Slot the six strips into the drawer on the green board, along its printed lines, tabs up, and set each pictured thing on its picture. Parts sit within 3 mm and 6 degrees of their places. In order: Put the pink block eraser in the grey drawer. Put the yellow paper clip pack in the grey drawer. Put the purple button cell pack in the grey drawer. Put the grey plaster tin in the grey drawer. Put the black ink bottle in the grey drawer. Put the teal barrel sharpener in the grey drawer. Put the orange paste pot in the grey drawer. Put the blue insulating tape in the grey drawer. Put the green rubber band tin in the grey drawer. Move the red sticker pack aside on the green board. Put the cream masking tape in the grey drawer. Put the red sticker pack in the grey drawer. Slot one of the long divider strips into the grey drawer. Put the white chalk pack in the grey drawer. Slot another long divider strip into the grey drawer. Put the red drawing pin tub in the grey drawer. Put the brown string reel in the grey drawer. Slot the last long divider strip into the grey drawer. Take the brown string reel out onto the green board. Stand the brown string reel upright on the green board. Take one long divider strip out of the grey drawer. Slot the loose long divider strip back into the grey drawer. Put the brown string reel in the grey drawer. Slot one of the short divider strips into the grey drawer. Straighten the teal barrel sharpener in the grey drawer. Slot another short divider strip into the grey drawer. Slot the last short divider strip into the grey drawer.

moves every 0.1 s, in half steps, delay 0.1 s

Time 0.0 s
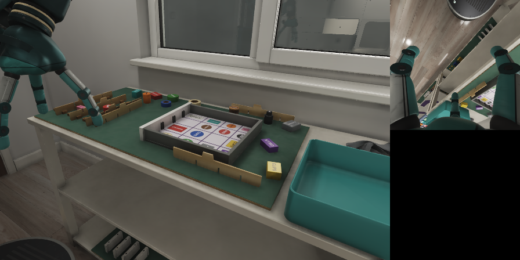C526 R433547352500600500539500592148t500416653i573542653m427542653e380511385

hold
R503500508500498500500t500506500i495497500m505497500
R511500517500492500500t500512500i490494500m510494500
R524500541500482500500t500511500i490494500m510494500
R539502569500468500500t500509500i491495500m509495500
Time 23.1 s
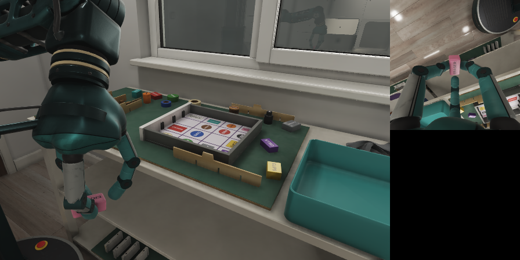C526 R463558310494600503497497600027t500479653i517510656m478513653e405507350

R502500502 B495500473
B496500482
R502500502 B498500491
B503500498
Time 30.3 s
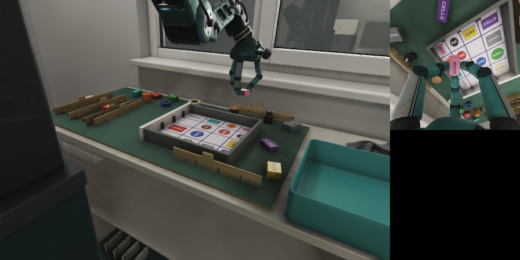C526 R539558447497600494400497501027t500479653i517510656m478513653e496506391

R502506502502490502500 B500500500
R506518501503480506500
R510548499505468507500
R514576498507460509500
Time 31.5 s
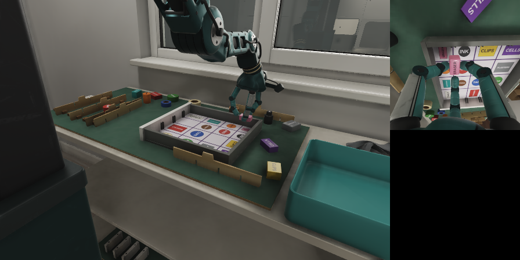C526 R543581448487599501412489453027t500479653i517510656m478513653e501510383

hold
R500498500
Re500512500
R498498500e500524498
Re498536498
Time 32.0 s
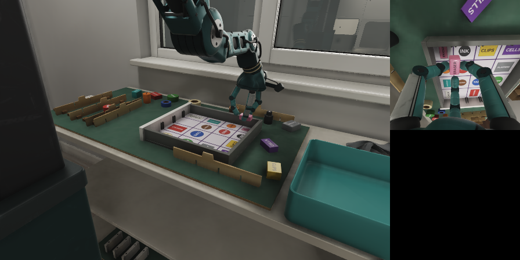C526 R543581448487599501412489453027t500479653i517510656m478513653e501513383

Re500540498
Re500542500
Re502540500
Re502538502
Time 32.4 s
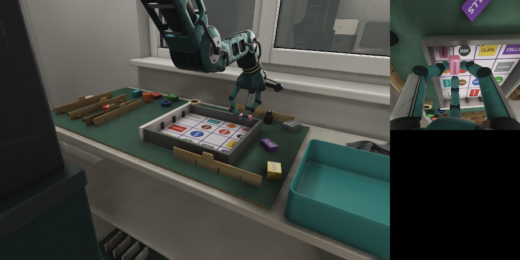C526 R543581448487599501412489453027t500479653i517510656m478513653e500521382

Re503538504
R500500500e503532504
Re503526504
Re503516504
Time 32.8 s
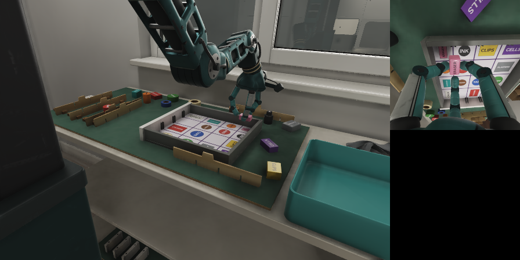C526 R543581448487599501412489453027t500479653i517510656m478513653e501528383

R500502500
hold
hold
R500500500
hold
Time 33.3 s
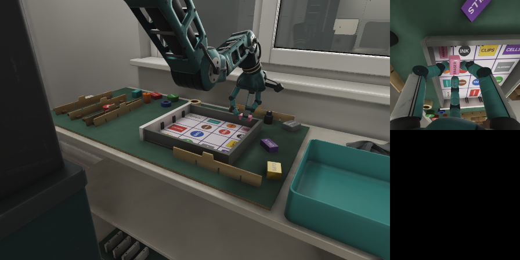C526 R543581448487599501412489453027t500479653i517510656m478513653e501529383

hold
R502506500501498504500
R504514497501498510500
R506528497502500514500
R506542497502500514500
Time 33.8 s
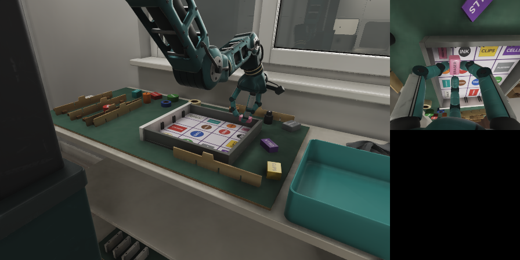C526 R543584447481598501414484452027t500479653i517510656m478513653e503528383

R504546497
R502542498
R500530500500500500500
R500518500
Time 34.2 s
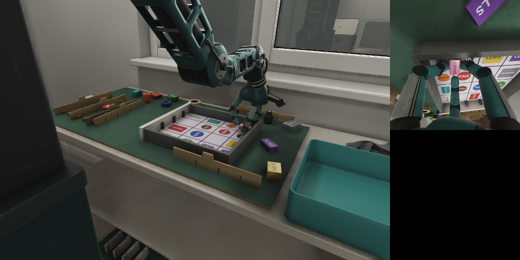C526 R543593447477597501414481452027t500479653i517510656m478513653e504527383

R500508500
R500504500
hold
R500500500
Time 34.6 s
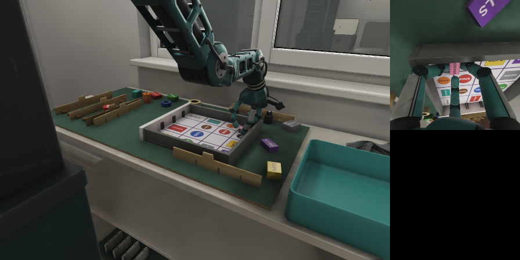C526 R543594447478597501414481452027t500479653i516510656m478513653e504526384

Rt500500499
Ri498499500
Rt500501500i501500500
Rt500500501m499501500
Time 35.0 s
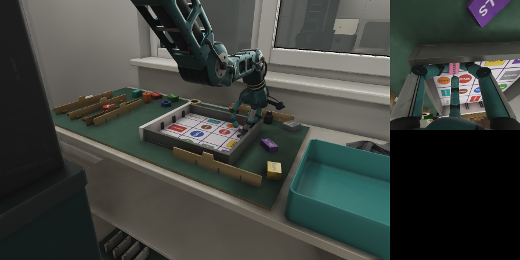C526 R543594447478597501414481452028t500477653i516510656m478513653e504526384

Rt500499500i502501499m498501500
Rt500498500i502501500m497502500
Rt500496500i503502500m496502500
Rt500497500i505503499
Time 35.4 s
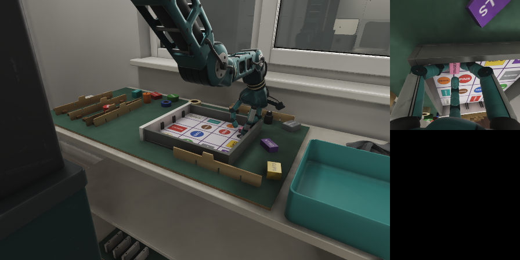C526 R543594447478597501414481452033t500475653i519511656m475514653e504526384

Rt500499499i505503497m500500499
Rt500501499i503502497m502499500
Ri501500498m503498500
Rm504498500
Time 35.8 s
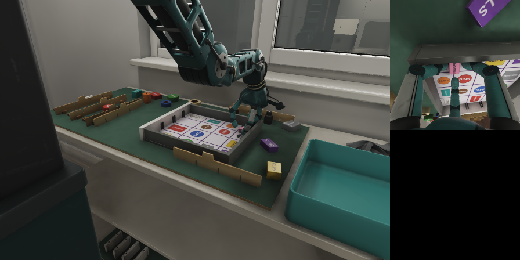C526 R543594447478597501414481452036t500475652i523513653m476514652e504526384

hold
Ri499500500
hold
R500498500
R500494500
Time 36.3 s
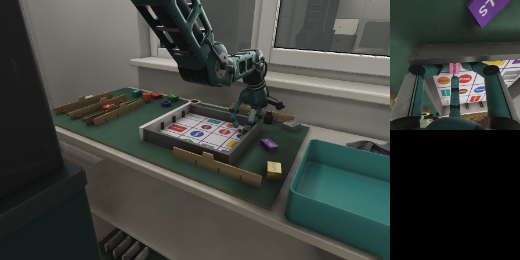C526 R543594447478597501414481452033t500475652i522513653m479512652e504526384

R500484500
R500474500
R500460500
R500448500
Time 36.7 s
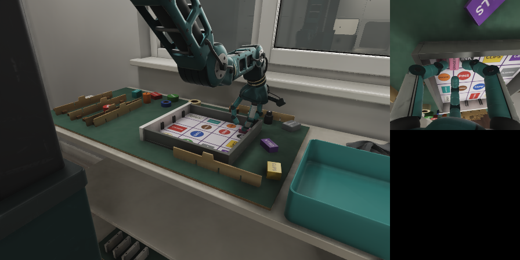C526 R543588447478597502414481452033t500475652i522513653m479512652e504527383

R500452500
R500466500
R500482500
hold
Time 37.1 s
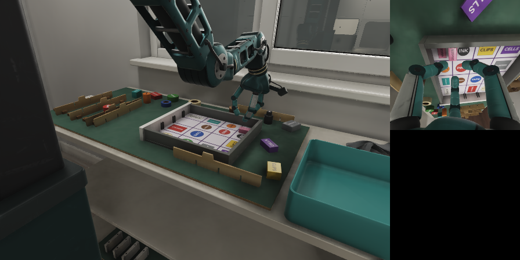C526 R543581447478597502414481452033t500475652i522513653m479512652e504527383

hold
R500500498i499499500
R497500494499506492500t500506500i494497500m505497500
R495500491495514482500t500512500i489494500m510495500
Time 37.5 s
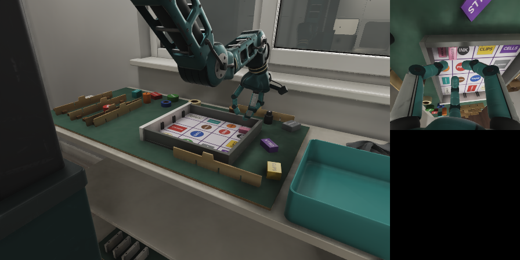C526 R544581447479598501413482453031t500476652i520512653m479512652e504527383

R489502483493526469500t500512500i489494499m510494500
R487502478493536456500t500502499i496498498m503498499
R482504472497542450500t500505498i492495496m508496497
R484504474499542452500t500502500i498499500m503498500
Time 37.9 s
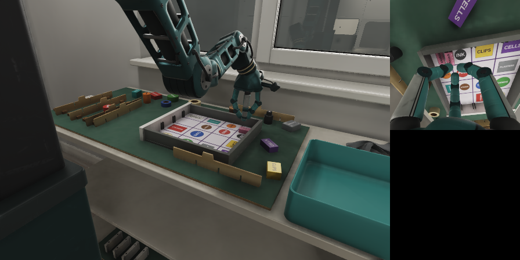C526 R542581443507600500403506475010t500486652i511506651m488507651e493534379

R489510479501532464500t500504499i497498499m504498499
R494516489500518476500t500506497i493496496m507496496
R497512496499508490500t500499500i501500500m499500500
Rt500502500i497498499m503498499
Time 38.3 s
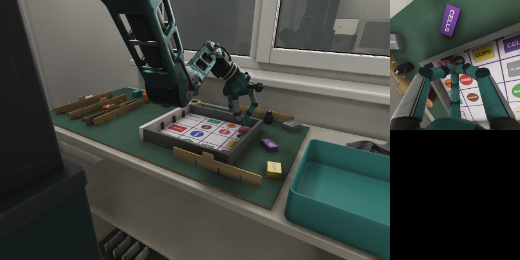C526 R541583440525597498404525490001t500491650i507504650m493504650e487537377

R500500500t500500501i500500501m501500501
R500502498500500500500t500504498i495497497m506497497
Rt500499501i501501501m499501501
R500500500t500498502i503502502m497501502
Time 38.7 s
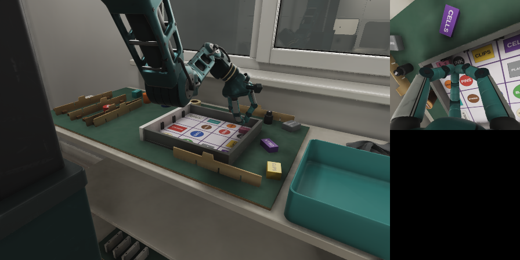C526 R541583440525597498404525491002t500490651i508504651m492504651e487537377

hold
R498506502
R498512502
R496524503500500498500
R496534503
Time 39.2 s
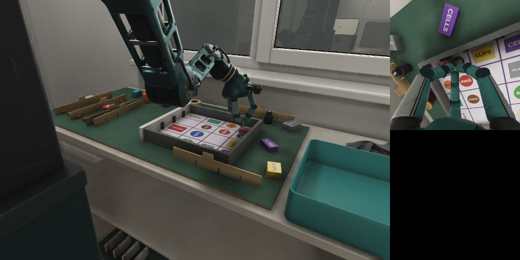C526 R540586440526597498404525491006t500489653i510506652m490506653e487537378

R496542501
R500542502
R505530507
R510516515
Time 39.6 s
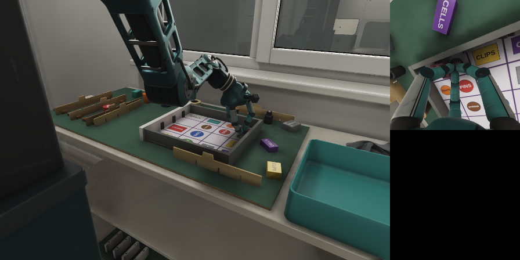C526 R540593440526597497404526491006t500489653i510506652m490506653e487536378

R513504518
R515502518
R515500518
R515500518
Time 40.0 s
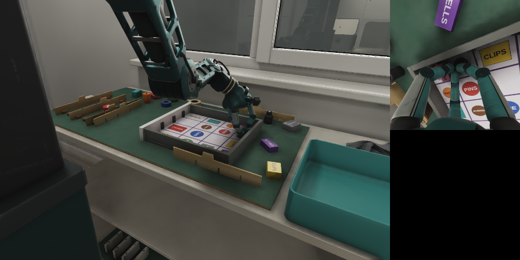C526 R543595444526597497404526491006t500489653i510506652m490506653e489533383

R510498515
R508500511
hold
R503498504
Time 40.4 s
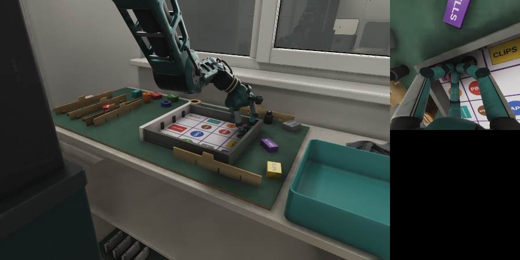C526 R545595447526597497404526491006t500489653i510506652m490506653e491530386

R497494496
R493486491
R492470487
R495454491
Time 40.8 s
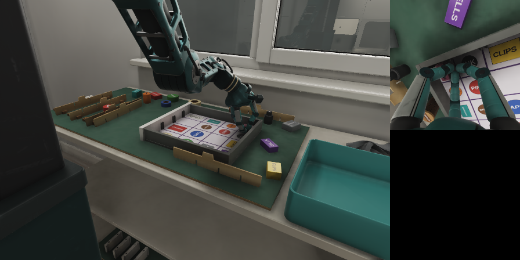C526 R544593446526597498404526491006t500489653i510506652m490506653e489532384

R495456493
R497470494
R500484498
hold
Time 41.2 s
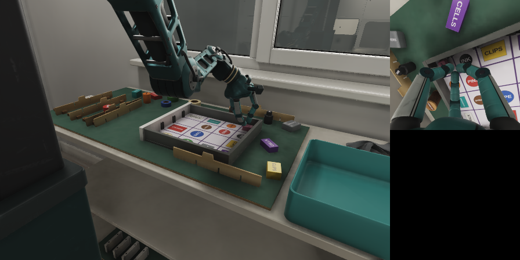C526 R543585444526597498404526491006t500489653i510506652m490506653e489533382

hold
hold
R500490500t500498500i502501500m498501500
R501480496t500492500i507504500m493504500
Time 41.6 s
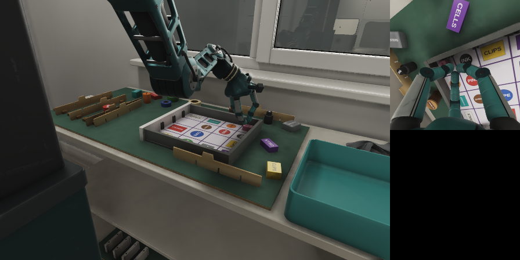C526 R543584444526597497404526491007t500488653i510506652m490506653e489533382

R514470472501504504500t500487500i511506500m488507500
R530470443501510508500t500484500i514508500m485509500
R542478419501514510500t500483499i516509500m484509500
R543490407500516512500t500482499i516510500m484509500
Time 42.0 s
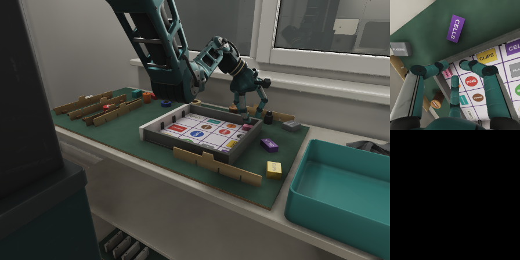C526 R548578435522598497402522496041t500471653i524514652m475514653e491536377

R540498401500516512500t500487500i513507500m488507500
R535498400502516512500
R530488401502516512500
R523476399502516514500
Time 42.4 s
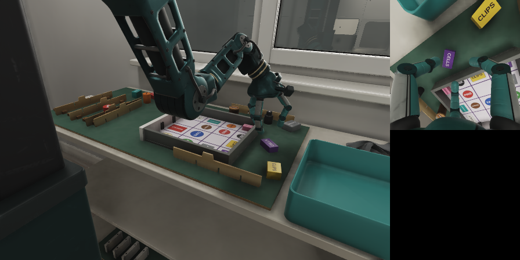C526 R556576412511599497401512509068t500458653i537521652m464521653e494540366

R519476398504516514500
R515490397504518512500
R508512404504516512500
R502528419503514510500
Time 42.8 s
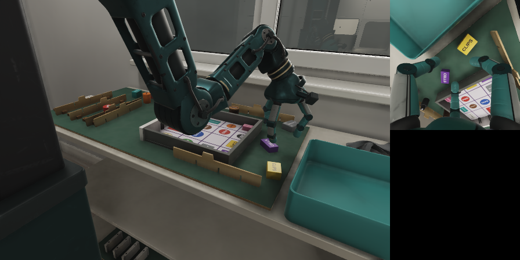C526 R558575394503600499402503519068t500458653i537521652m463521653e494543356

R500530447503510506500
R500524474
R501514492
hold
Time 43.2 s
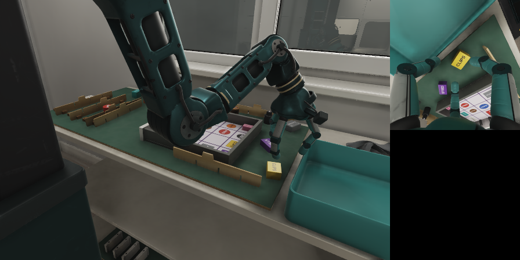C526 R559580386501600501403501524068t500458652i537521652m463521653e492545352

hold
R500510500500502502500
R500520500t500498500
R498538498499502504500
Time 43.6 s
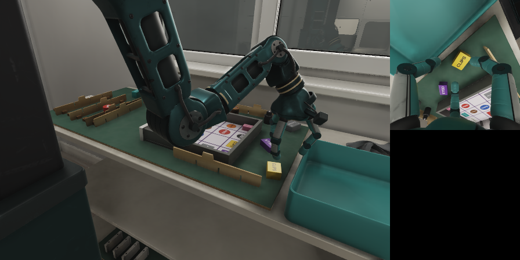C526 R559580386503600501403502525066t500460651i537521652m463521653e492545352

R496556499
R494572499t500495502
R490586498t500492504
R488594498t500490506
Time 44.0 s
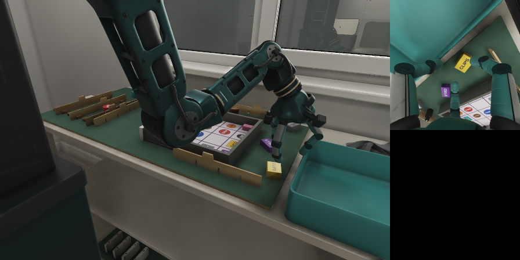C526 R561582386509600500404509525063t500465646i537521652m463521653e491545351

R509506507499500504500t500487508
Rt500486510
Rt500492504
Rt500499500
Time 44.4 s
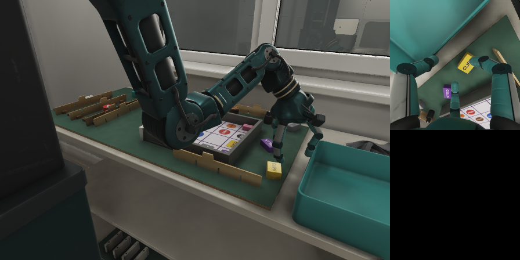C526 R562583388508600499404509525071t500453655i537521652m463521653e491546351

Rt500502499
Rt500502498
R500500502500500498500t500503498
R498498502499500494500
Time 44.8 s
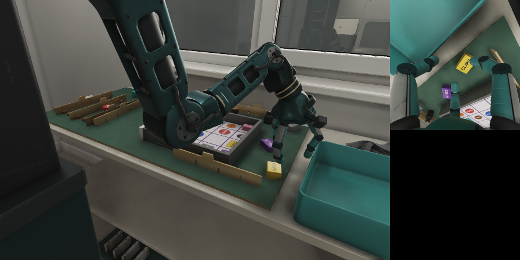C526 R562583387509600499404509525069t500456653i537521652m463521653e491545351

R492494499496500488500
R485488496493500479500
R481484497492498471500
R479484495491498469500
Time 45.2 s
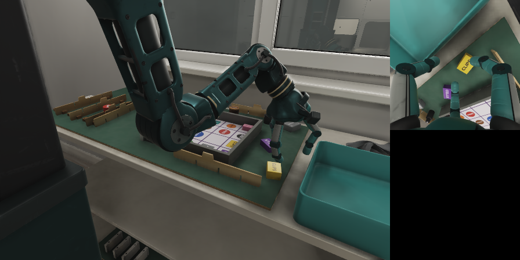C526 R559580386525597495406525524069t500457652i537521652m463521653e485547349

R483486496492500475500
R490490498495500481500
R496494499496500488500
R498498498
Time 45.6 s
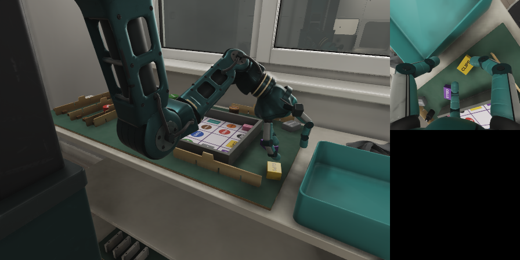C526 R557578385536593492410537523069t500457652i537521652m463521653e480548345

hold
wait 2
R500502500e498494498
Re497486496
Re495478495
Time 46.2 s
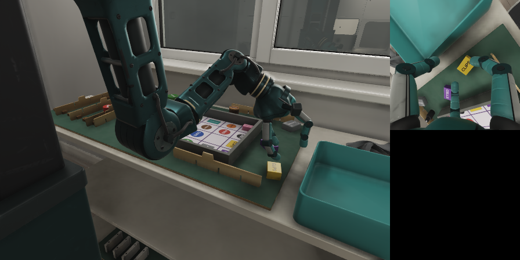C526 R557578385536593491410537523069t500457652i537521652m463521653e480547345

Re495472495
Re495468493
Re495462493
Re495460495
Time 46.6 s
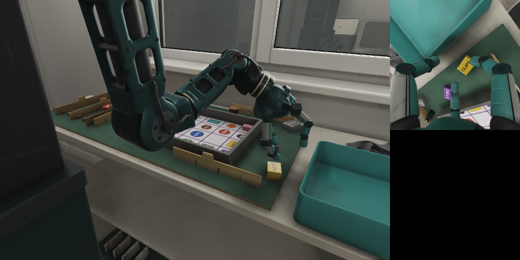C526 R557578385536593491410537523069t500457652i537521652m463521653e479540344

Re495462495
Re497466496
Re498470498
Re498476498
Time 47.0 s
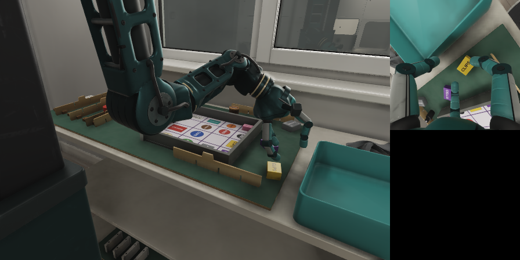C526 R557578385536593491410537523069t500457652i537521652m463521653e479533344

R500498500
hold
hold
hold
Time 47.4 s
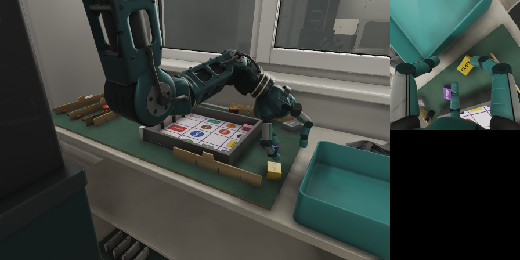C526 R557578385536593491410537523069t500457652i537521652m463521653e479531344

R500506502t500501500
R500516502
R503532504500500498500
R503542506
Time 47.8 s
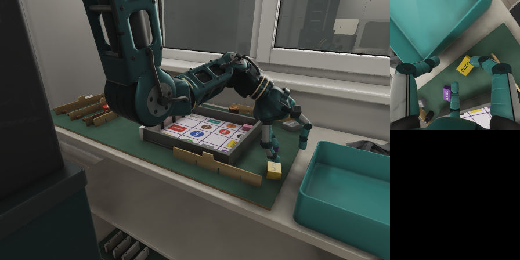C526 R558582386537593491410538523068t500457652i537521652m463521653e479531344

R503548504
R502546502
R500540500
R500530500
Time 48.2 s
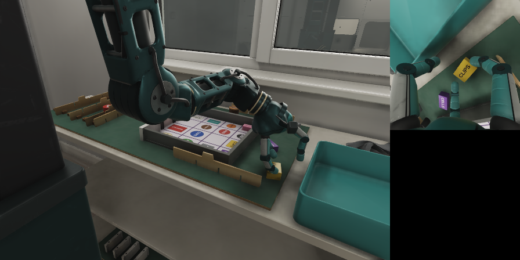C526 R558591386537593491410538523068t500458652i537521652m463521653e480531345

R500518500
R500510500
hold
R500502500
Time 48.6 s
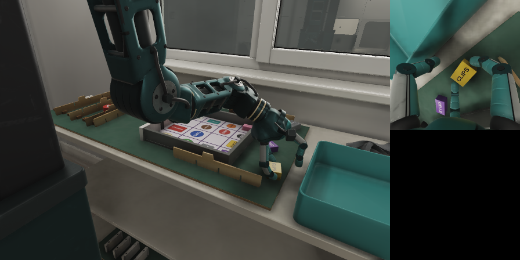C526 R558593386537593491410538523068t500458652i537521652m463521653e480531346

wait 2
Ri496497500m505497500
hold
Rm505497500
Ri496498500m505497500
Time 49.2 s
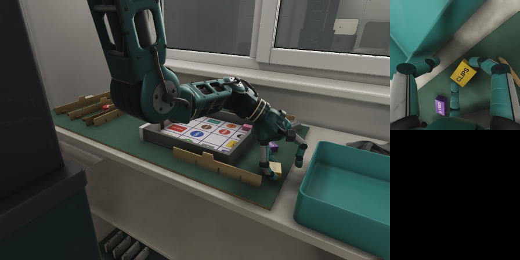C526 R558593386537593491410538523063t500458652i534520652m467519653e480531346

Ri496498500m505497500
Ri496498501m505497500
Rm506497499
Ri496498500m506496498
Ri495497500m507496498
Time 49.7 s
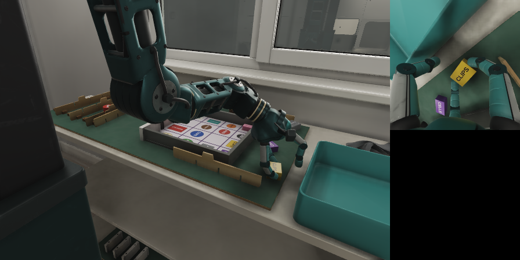C526 R558593386537593491410538523060t500458652i533519654m470517653e480531346

Rm507496498
Rm507496498
hold
R500500500
R500496500
